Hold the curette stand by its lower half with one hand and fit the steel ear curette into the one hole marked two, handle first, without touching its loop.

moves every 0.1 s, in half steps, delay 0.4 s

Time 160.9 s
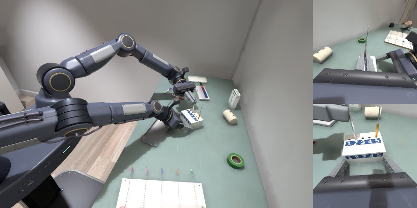C536 R544637398576558531538500408100e445575331 L553612406540525412409499458004e462557445

L497504498
L498506499
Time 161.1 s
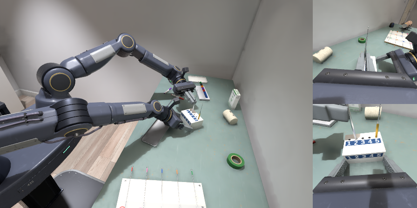C536 R544637398576558531538500408100e445575331 L553612406540525412409499458004e462557445

L498506499
L497508498
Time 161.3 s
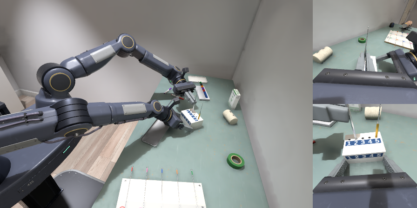C536 R544637398576558531538500408100e445575331 L553613406540525412409499458004e463558445

L497508498
L498508499
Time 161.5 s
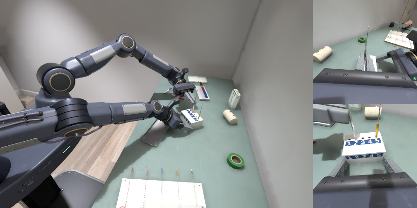C536 R544637398576558531538500408100e445575331 L553613406540525412409499458004e463558445

L498508499
L498508499
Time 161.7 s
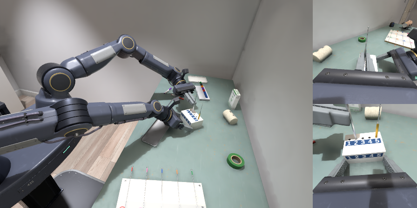C536 R544637398576558531538500408100e445575331 L553614406540525412409499458004e463559445

L497510498
L497510498
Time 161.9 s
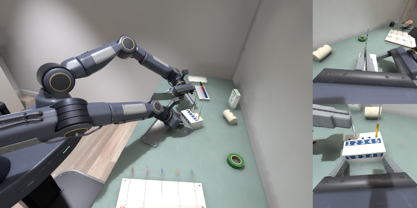C536 R544637398576558531538500408100e445575331 L553616406540525412409499458004e463559445

L496508500
L498508499
